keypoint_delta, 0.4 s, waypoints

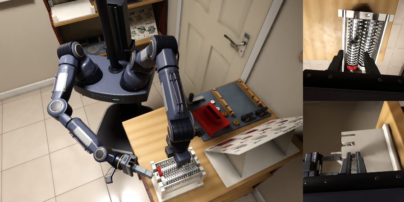R -31 865 298, 91 0 -42, 0 100 0, 10. L 75 798 335, 0 100 0, 35 0 -94, 46. Base. Camera 969, -2 79 62, 100 3 0

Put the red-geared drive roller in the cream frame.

R500500500500486500500514499 L500500500 B500500500
